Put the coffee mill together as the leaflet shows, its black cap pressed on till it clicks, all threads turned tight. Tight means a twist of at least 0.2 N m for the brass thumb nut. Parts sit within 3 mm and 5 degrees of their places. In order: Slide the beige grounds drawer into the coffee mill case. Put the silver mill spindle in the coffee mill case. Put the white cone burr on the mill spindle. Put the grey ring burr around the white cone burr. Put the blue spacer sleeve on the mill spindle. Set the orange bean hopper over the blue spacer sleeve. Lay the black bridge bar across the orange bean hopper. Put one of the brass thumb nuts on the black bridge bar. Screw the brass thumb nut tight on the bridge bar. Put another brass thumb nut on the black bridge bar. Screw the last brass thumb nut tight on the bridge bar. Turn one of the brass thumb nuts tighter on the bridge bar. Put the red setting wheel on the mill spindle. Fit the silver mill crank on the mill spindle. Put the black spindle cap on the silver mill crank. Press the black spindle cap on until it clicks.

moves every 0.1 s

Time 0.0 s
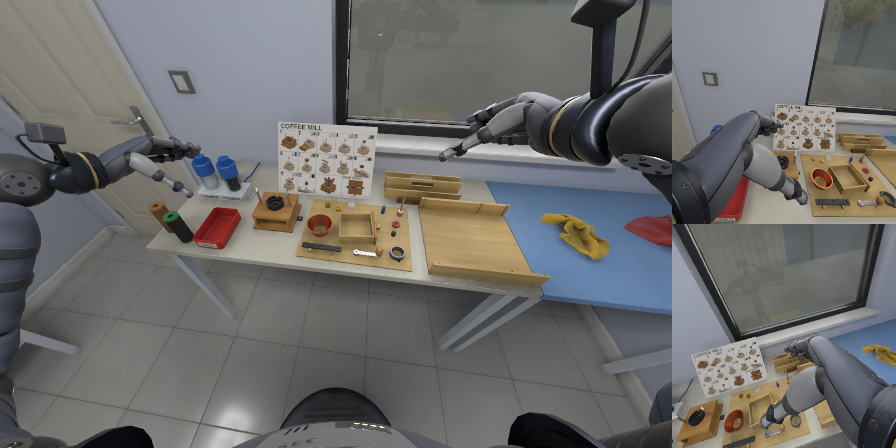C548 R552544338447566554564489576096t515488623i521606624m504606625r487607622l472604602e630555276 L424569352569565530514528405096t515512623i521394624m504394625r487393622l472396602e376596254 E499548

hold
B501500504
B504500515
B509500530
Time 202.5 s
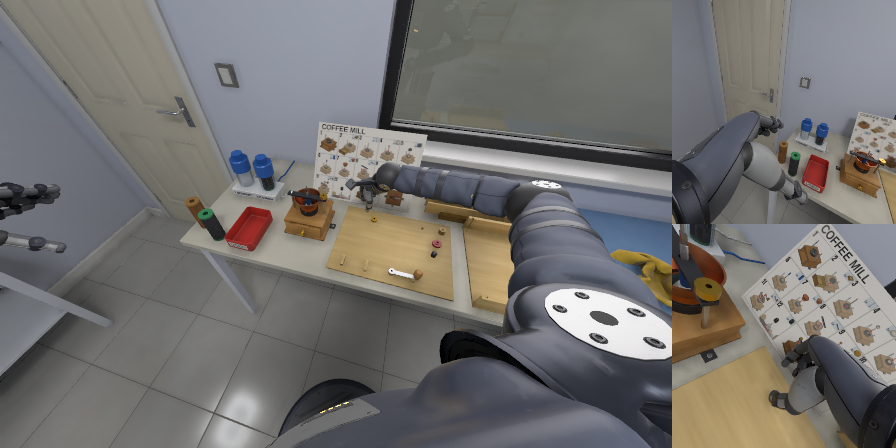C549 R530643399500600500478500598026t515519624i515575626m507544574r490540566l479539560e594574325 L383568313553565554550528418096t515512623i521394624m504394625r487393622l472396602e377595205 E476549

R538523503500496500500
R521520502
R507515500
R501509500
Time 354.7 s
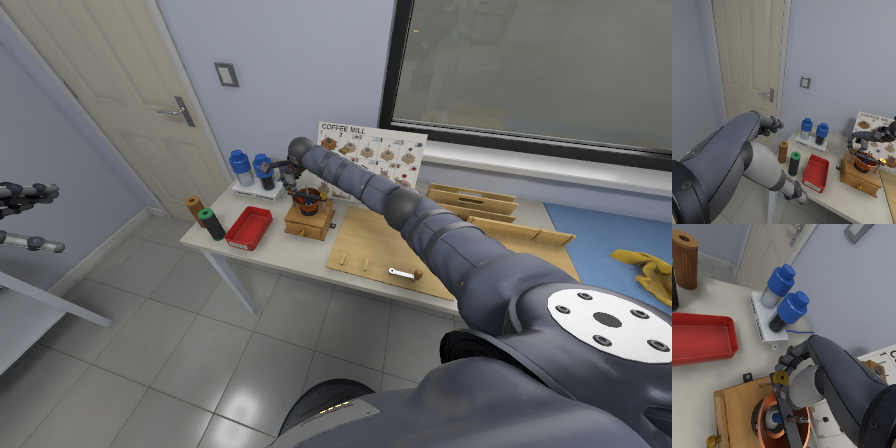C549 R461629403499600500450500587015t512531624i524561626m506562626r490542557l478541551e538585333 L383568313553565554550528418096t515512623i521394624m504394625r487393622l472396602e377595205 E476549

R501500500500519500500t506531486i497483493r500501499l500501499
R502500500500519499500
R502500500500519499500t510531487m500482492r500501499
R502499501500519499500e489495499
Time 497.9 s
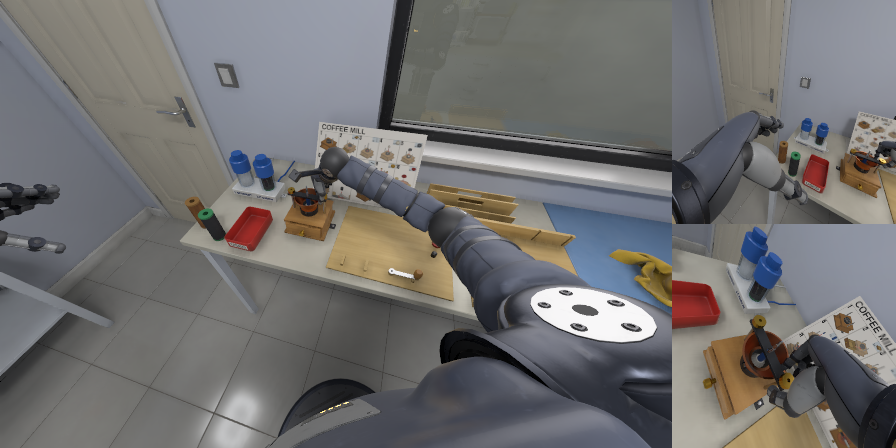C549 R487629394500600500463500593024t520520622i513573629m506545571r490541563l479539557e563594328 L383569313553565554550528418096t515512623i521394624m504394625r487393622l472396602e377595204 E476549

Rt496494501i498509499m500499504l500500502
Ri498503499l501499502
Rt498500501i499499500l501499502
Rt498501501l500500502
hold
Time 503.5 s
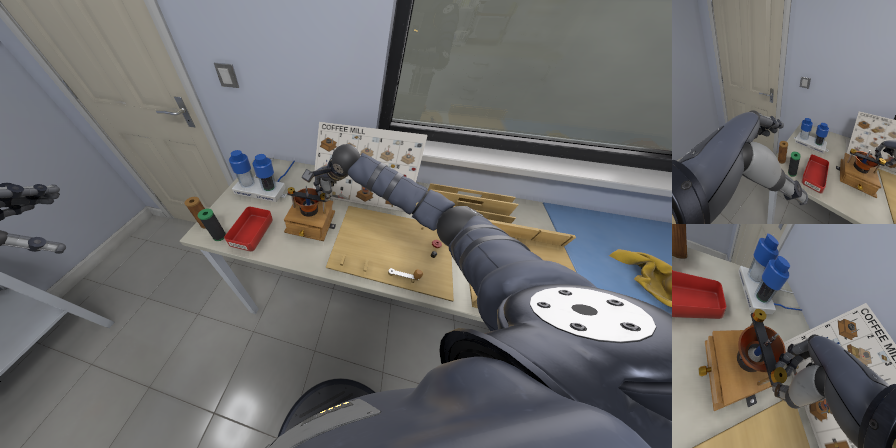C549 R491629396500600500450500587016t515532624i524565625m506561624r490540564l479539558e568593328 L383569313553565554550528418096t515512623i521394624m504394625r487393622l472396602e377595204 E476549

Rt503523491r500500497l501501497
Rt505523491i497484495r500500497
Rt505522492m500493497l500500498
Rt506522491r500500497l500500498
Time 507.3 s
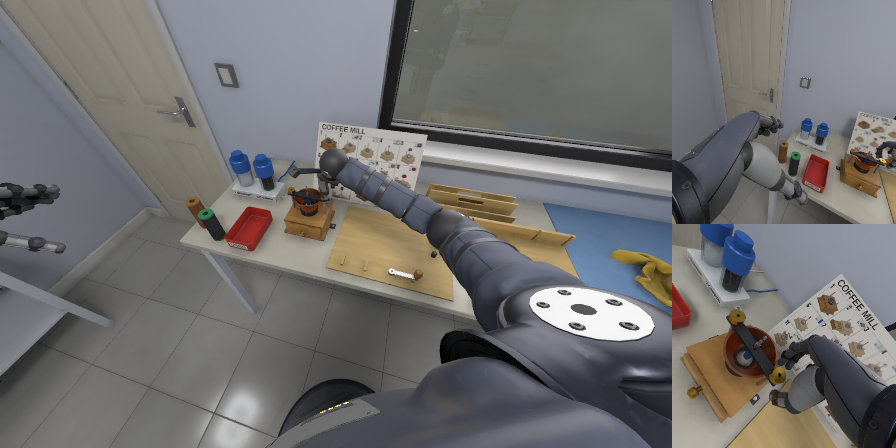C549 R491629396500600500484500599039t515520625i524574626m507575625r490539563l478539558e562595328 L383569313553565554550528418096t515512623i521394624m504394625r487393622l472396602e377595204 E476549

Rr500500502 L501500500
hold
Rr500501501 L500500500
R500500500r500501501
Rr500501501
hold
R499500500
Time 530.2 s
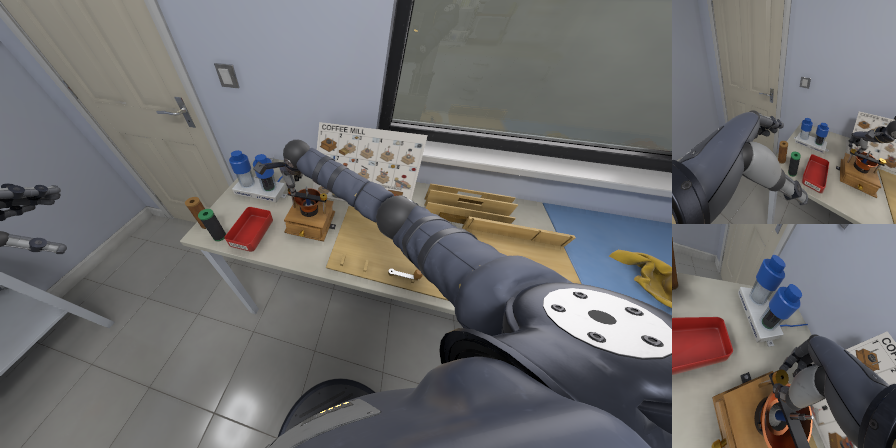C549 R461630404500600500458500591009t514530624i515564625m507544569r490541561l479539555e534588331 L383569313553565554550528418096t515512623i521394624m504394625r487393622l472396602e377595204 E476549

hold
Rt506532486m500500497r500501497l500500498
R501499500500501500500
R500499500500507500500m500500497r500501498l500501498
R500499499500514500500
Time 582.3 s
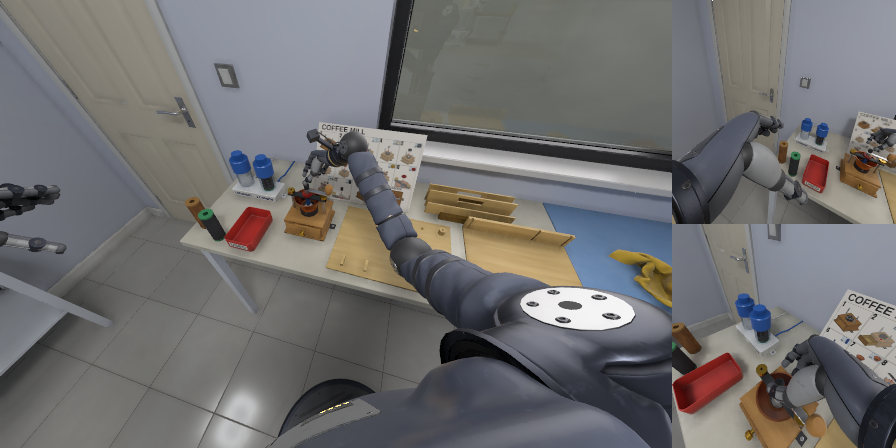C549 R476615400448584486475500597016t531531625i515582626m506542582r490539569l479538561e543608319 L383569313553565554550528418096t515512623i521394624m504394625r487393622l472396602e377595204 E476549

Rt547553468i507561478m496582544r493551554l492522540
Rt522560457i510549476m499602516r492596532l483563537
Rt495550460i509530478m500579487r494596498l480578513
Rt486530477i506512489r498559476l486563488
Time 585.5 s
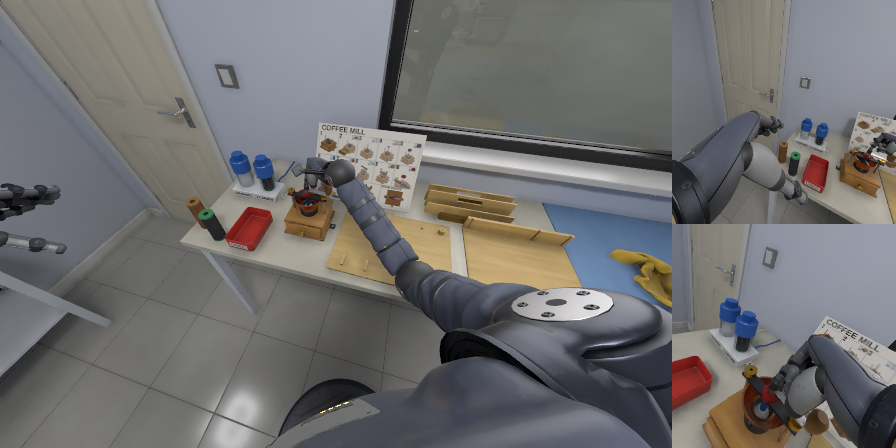C549 R476618400461589524482467593000t521544581i517548625m506544575r490540567l478539560e546618310 L383569313553565555550528418096t515512623i521394624m504394625r487393622l472396602e377595205 E476549

hold
R500505500
R500497500
R500486501
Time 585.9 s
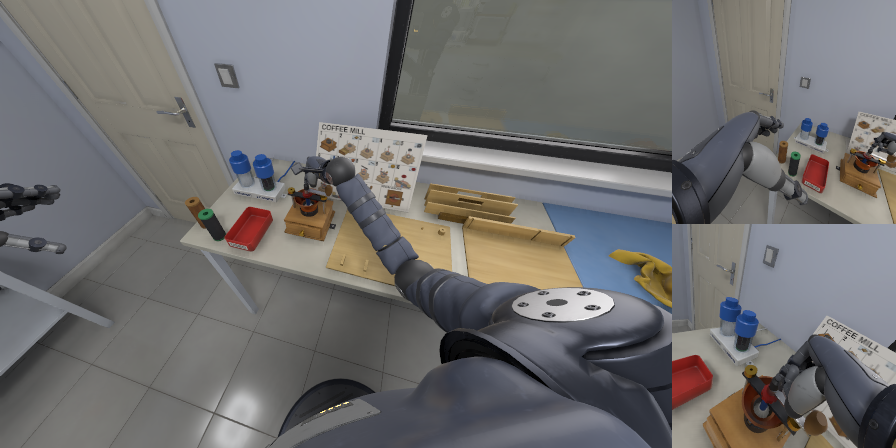C549 R477617399462590522481469593000t521544581i517547624m506544575r490540567l478539560e546617310 L383569313553565554550528418096t515512623i521394624m504394625r487393622l472396602e377595204 E476549

R501472500
R505460494
R510455486
R519463475
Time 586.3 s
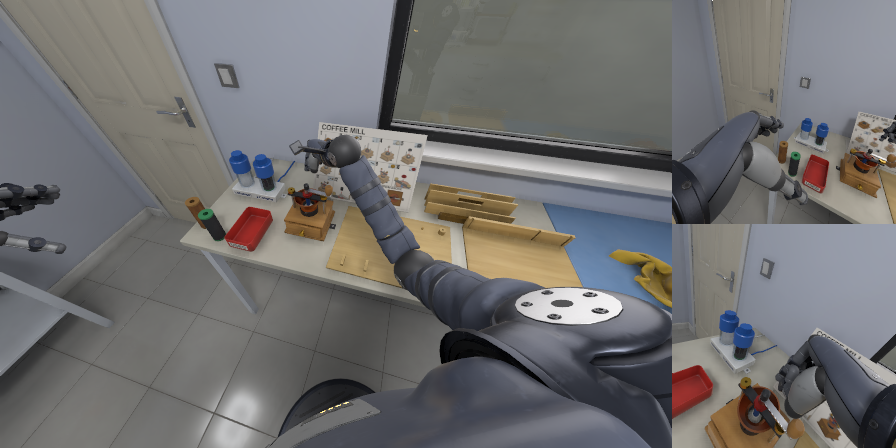C549 R480600395462590523481469593000t521544581i517547624m506544575r490540567l478539560e546614314 L383569313553565554550528418096t515512623i521394624m504394625r487393622l472396602e377595204 E476549

R526474466
R530483460
R532486458
R532487458
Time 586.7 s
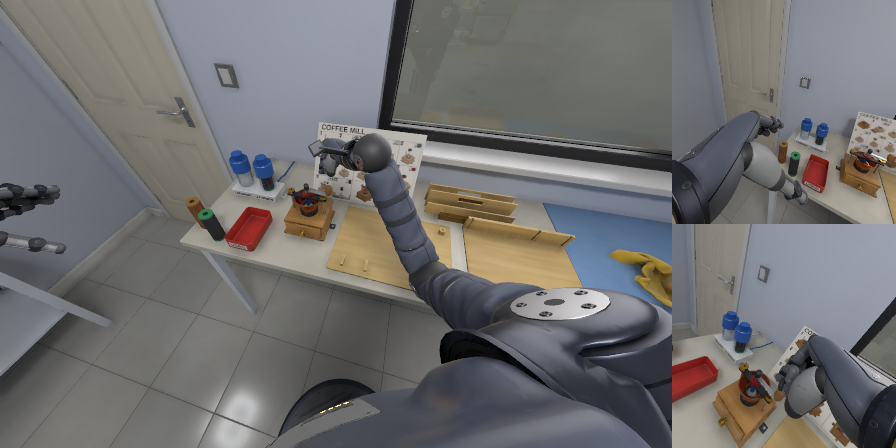C549 R493592378462590523482468593000t521544581i517547624m506544575r490540567l478539560e554617310 L383569313553565554550528418096t515512623i521394624m504394625r487393622l472396602e377595204 E476549

R529488461
R518493475
hold
hold
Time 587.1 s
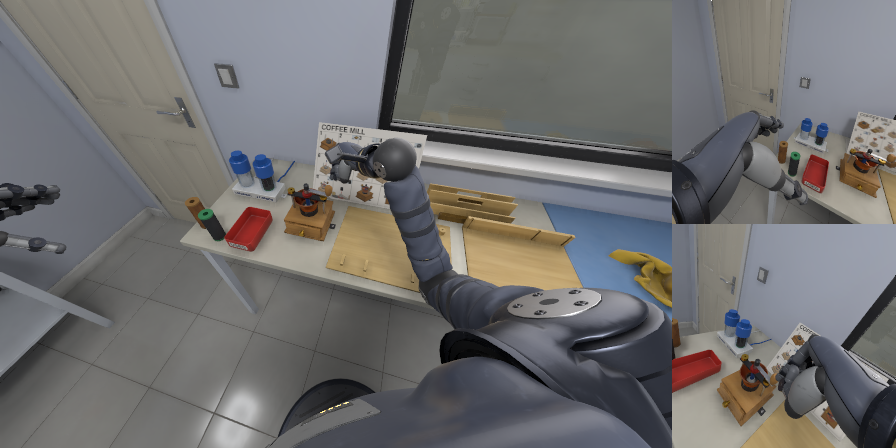C549 R499590369462590523481469593000t521544581i517547624m506544574r490540567l478539560e560619307 L383569313553565554550528418096t515512623i521394624m504394625r487393622l472396602e377595204 E476549

hold
hold
hold
R501499499
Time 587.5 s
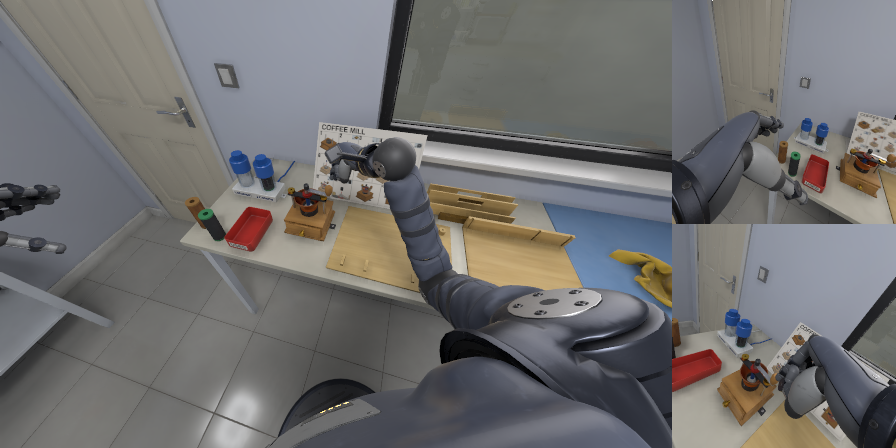C549 R499590369462590522481469593000t521544581i517547624m506544574r490540567l478539560e560619307 L383569313553565554550528418096t515512623i521394624m504394625r487393622l472396602e377595204 E476549

hold
hold
hold
Rt500500502i500504501
Rt499498516i498518504m500501510r500499504l500499501
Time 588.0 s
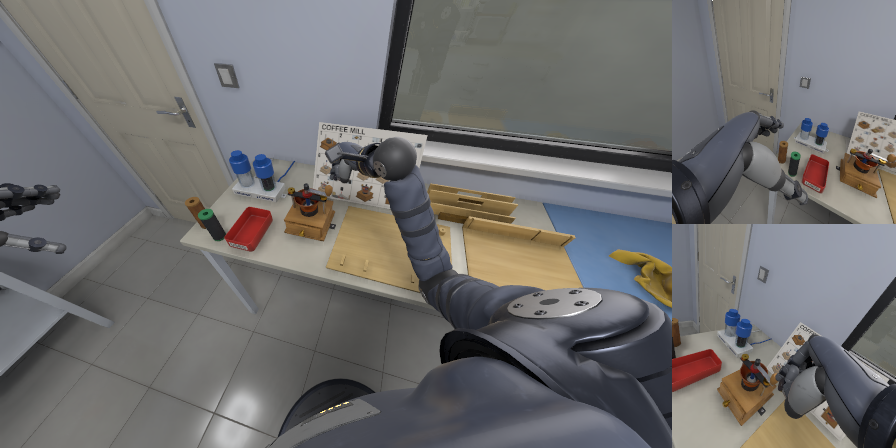C549 R499590369462590522481469593000t521544581i517548625m506544575r490540567l478539560e560619307 L383569313553565554550528418096t515512623i521394624m504394625r487393622l472396602e377595204 E476549

Rt497482537i498536504m498513533r500502526l501497514
Rt494454541i501551500m498543548r498529551l499510538
Rt495449527i503540498m498557539r497557550l495543547
Ri504524497m498551518r497558529l493566528
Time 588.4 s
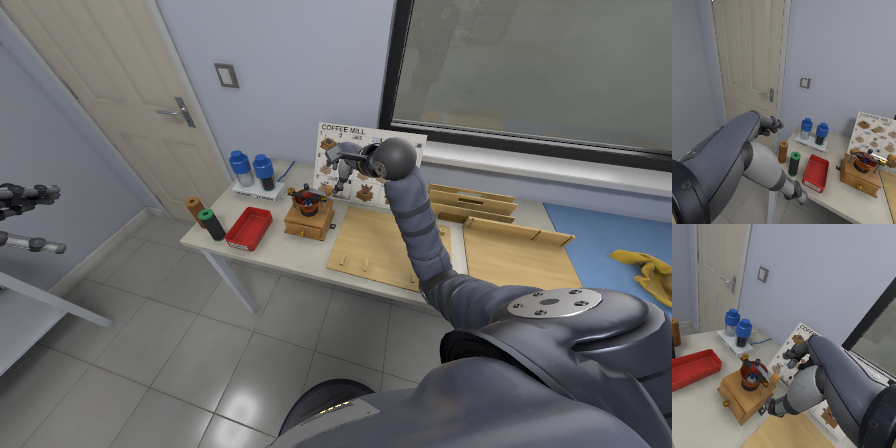C549 R499590369462590522481469593078t515500625i518597627m504589625r487577622l475560607e560619307 L383569313553565554550528418096t515512623i521394624m504394625r487393622l472396602e377595204 E476549

Rt499481498i504513496m500526502r500541506l496552507
Rm500510499l499524495
Rt500496499r501509498l500510495
hold
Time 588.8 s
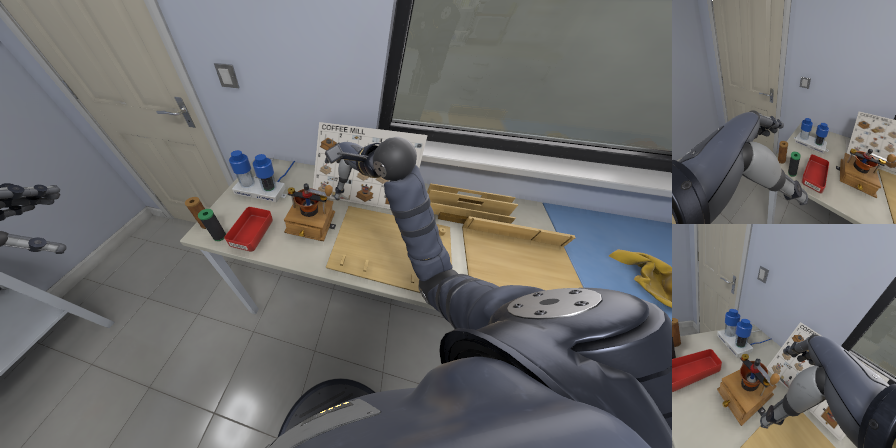C549 R499590369462590522481469593096t515488623i521601626m503606625r488605622l472602604e560619307 L383569313553565554550528418096t515512623i521394624m504394625r487393622l472396602e377595204 E476549

Rr500503499
hold
R499503505
R497509513
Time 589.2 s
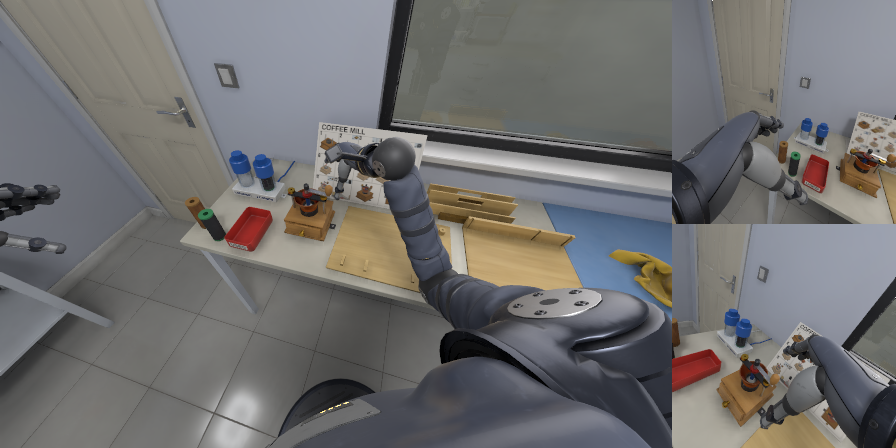C549 R499591371462590522481469593096t515488623i521601626m503606625r488607622l472605602e560619307 L383569313553565554550528418096t515512623i521394624m504394625r487393622l472396602e377595204 E476549

R494512519
R494513521
R494513521
R494513521
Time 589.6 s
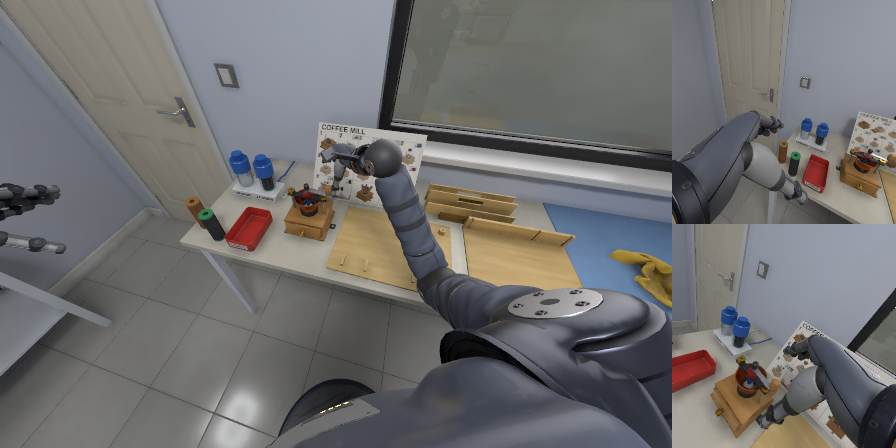C549 R496597380462590522481469593096t515488623i521601626m503606625r488607622l472605602e559619307 L383569313553565554550528418096t515512623i521394624m504394625r487393622l472396602e377595204 E476549

R494513521
R494513520
R494513520
R494513521
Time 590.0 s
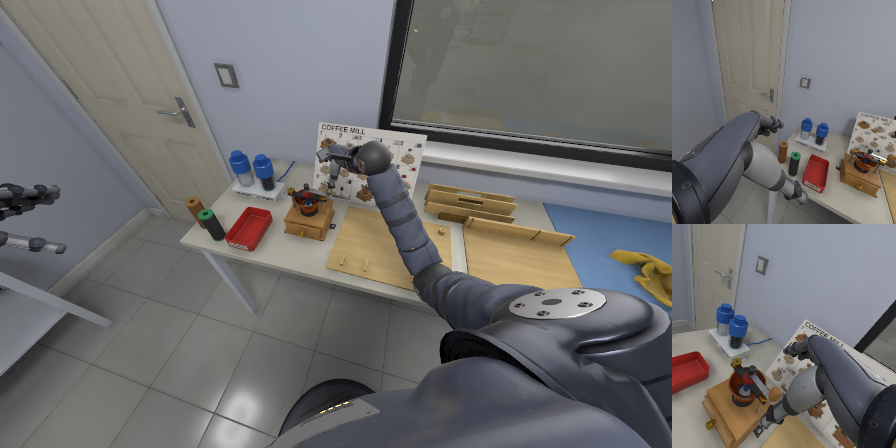C549 R493603389462590522481469593096t515488623i521601626m503606625r488607622l472605602e557618308 L383569313553565554550528418096t515512623i521394624m504394625r487393622l472396602e377595204 E476549

R494513521
R494513521
R495513518
R496514515
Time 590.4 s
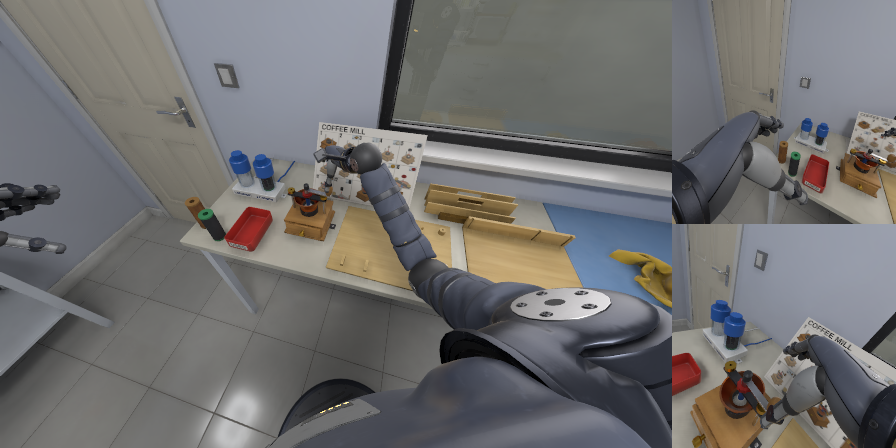C549 R491608398462590522481469593096t515488623i521601626m503606625r488607622l472605602e554617310 L383569313553565554550528418096t515512623i521394624m504394625r487393622l472396602e377595204 E476549

R497514510
R499513506
R501512503
R501512503
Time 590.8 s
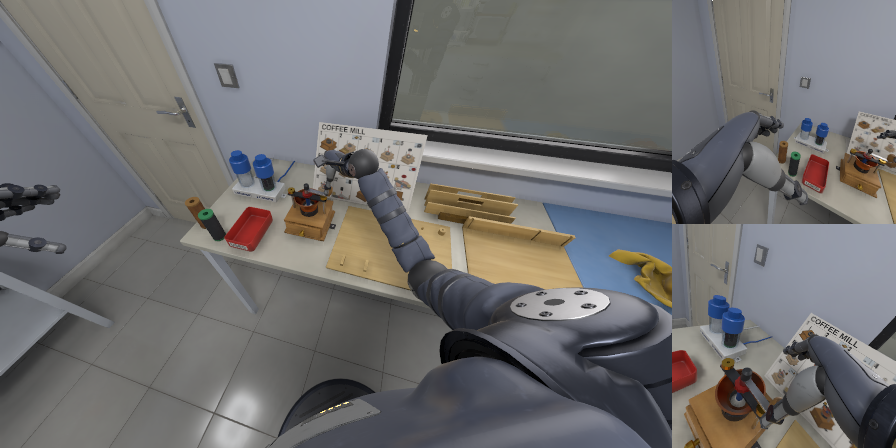C549 R490613400462590522481469593096t515488623i521601626m503606625r488607622l472605602e554617309 L383569313553565554550528418096t515512623i521394624m504394625r487393622l472396602e377595204 E476549

R501510502
hold
hold
hold
R500500501
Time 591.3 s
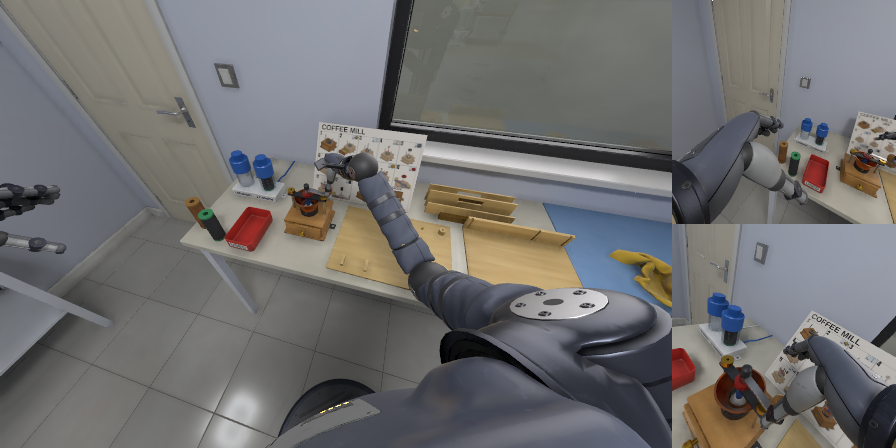C549 R491616401462590522481469593096t515488623i521601626m503606625r488607622l472605602e554618309 L383569313553565554550528418096t515512623i521394624m504394625r487393622l472396602e377595204 E476549

R501500503
R501500504
R501500503
R501499502
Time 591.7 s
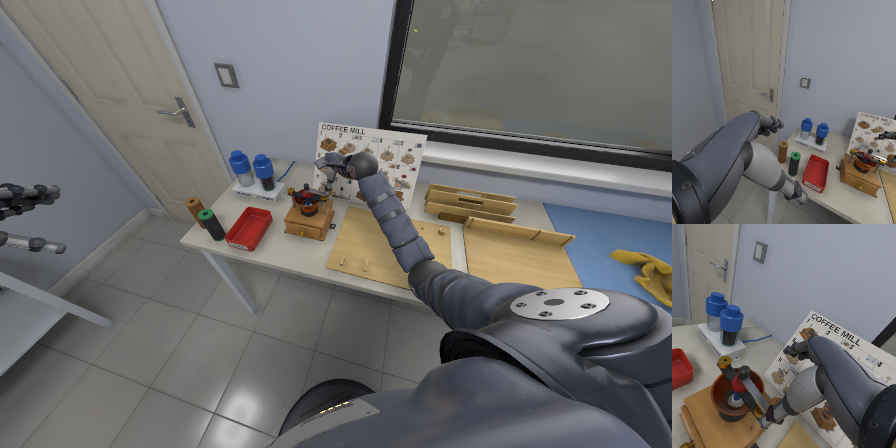C549 R491616402462590522481469593096t515488623i521601626m503606625r488607622l472605602e554617309 L383569313553565554550528418096t515512623i521394624m504394625r487393622l472396602e377595204 E476549

R501499502
hold
R500500501
R500500502
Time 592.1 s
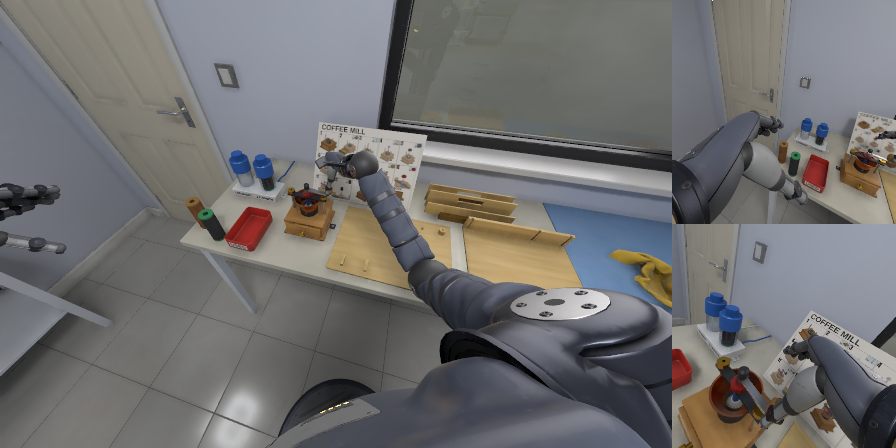C549 R491616403462590522481469593096t515488623i521601626m503606625r488607622l472605602e554617310 L383569313553565554550528418096t515512623i521394624m504394625r487393622l472396602e377595204 E476549

hold
hold
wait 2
R499498494
R498493488
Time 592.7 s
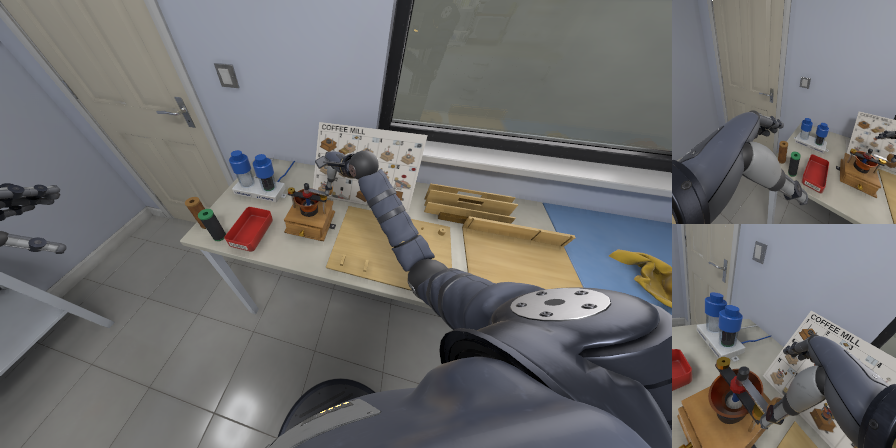C549 R491616402462590522481469593096t515488623i521601626m503606625r488607622l472605602e554617310 L383569313553565554550528418096t515512623i521394624m504394625r487393622l472396602e377595204 E476549

R501477483
R506463479
R510460472
R512465465
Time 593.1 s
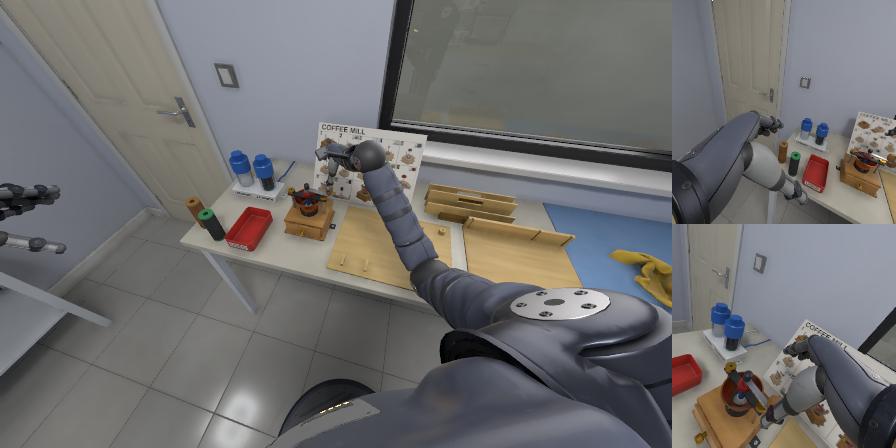C549 R493603393462590523481469593096t515488623i521601626m503606625r488607622l472605602e555617310 L383569313553565554550528418096t515512623i521394624m504394625r487393622l472396602e377595204 E476549

R514471460
R515475457
R514476456
R513478459
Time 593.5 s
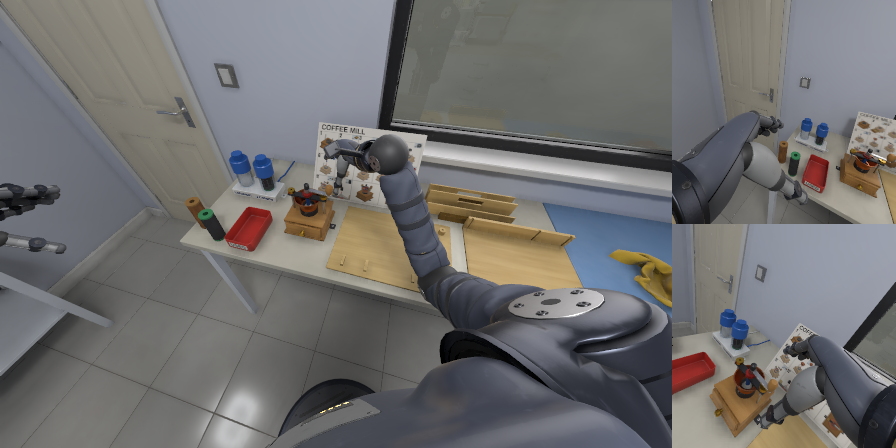C549 R499591375462590523482468593096t515488623i521601626m503606625r488607622l472605602e559618308 L383569313553565554550528418096t515512623i521394624m504394625r487393622l472396602e377595204 E476549

R509487475
R503496492
hold
hold
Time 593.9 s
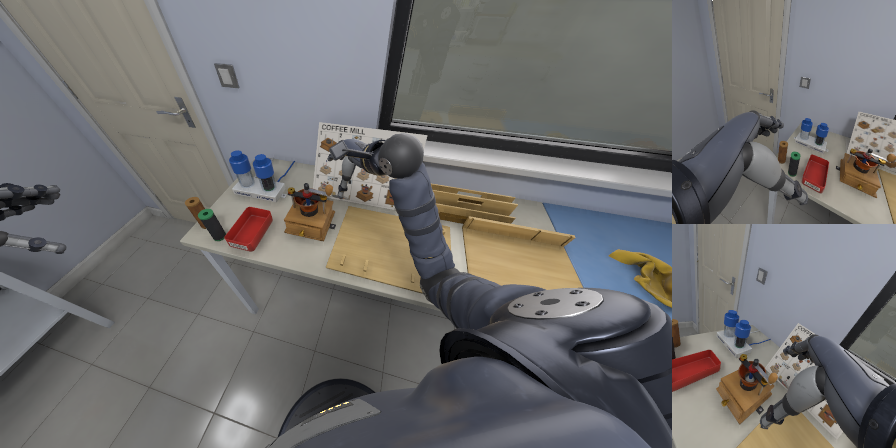C549 R501587368462590523481469593096t515488623i521601626m503606625r488607622l472605602e560618307 L383569313553565554550528418096t515512623i521394624m504394625r487393622l472396602e377595204 E476549

hold
hold
hold
hold
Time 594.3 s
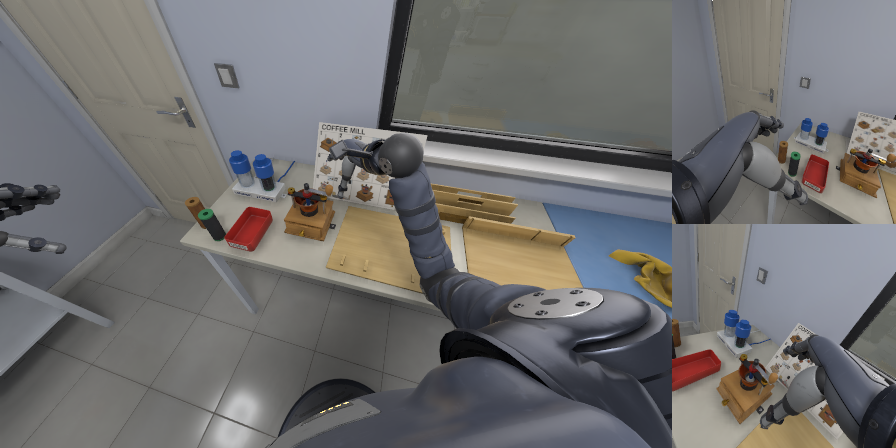C549 R501587368462590522481469593096t515488623i521601626m503606625r488607622l472605602e560618308 L383569313553565554550528418096t515512623i521394624m504394625r487393622l472396602e377595204 E476549

hold
hold
hold
hold
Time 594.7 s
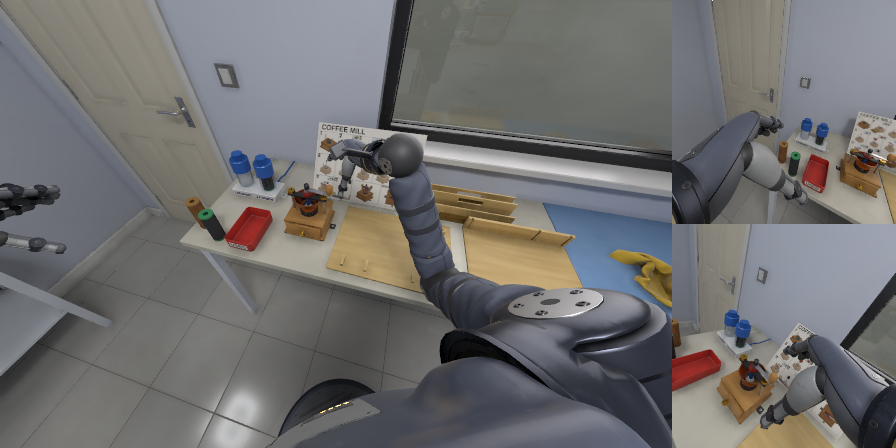C549 R501587368462590522481469593096t515488623i521601626m503606625r488607622l472605602e560618308 L383569313553565554550528418096t515512623i521394624m504394625r487393622l472396602e377595204 E476549

hold
hold
hold
hold
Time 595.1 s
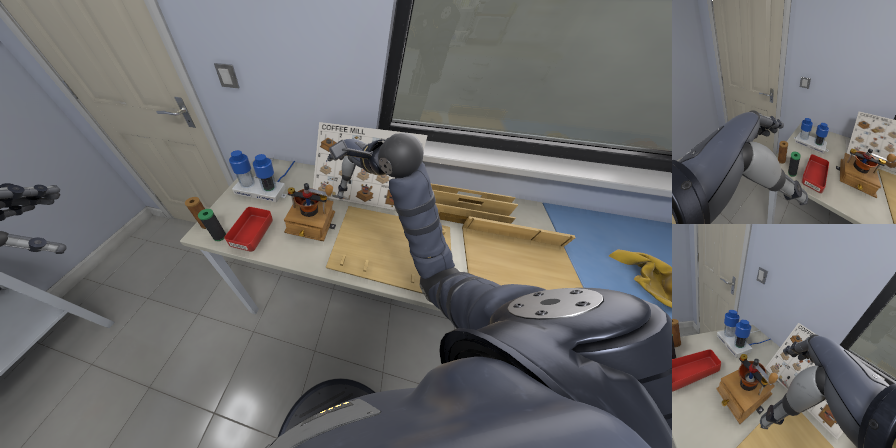C549 R501587368462590522481469593096t515488623i521601626m503606625r488607622l472605602e560618308 L383569313553565554550528418096t515512623i521394624m504394625r487393622l472396602e377595204 E476549

done
